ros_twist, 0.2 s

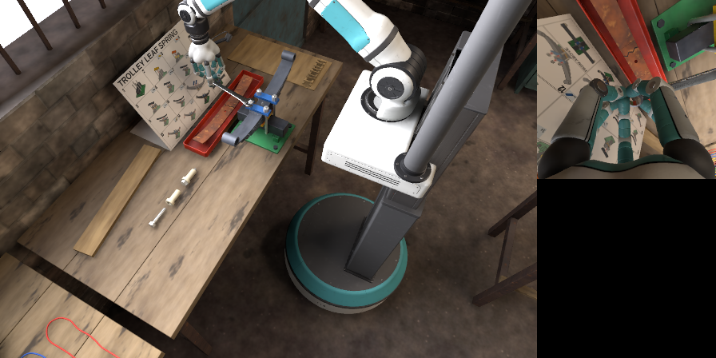R 675 -15 1008, -12 3 -99, -7 100 3, 16, tips 0 -11 143, 12 -6 141, 14 30 148, -4 -1 136, -15 -2 145. Base. Camera 34 795 1923, 24 -47 -85, -89 -45 0

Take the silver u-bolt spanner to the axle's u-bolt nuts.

twist: {linear: {x: 0.006, y: 0.021, z: -0.006}, angular: {x: 0.00, y: 0.01, z: 0.13}}
gripper: {position: 0.019}
thumb: {thumb_x: 0.000, thumb_y: -0.022, thumb_z: 0.007}
index: {index_x: 0.026, index_y: -0.010, index_z: 0.011}
middle: {middle_x: 0.015, middle_y: 0.021, middle_z: 0.010}
ring: {ring_x: -0.015, ring_y: 0.019, ring_z: 0.010}
little: {little_x: -0.025, little_y: -0.005, little_z: 0.010}
cmd_vel: {linear: {x: 0.000, y: 0.000}, angular: {z: 0.00}}
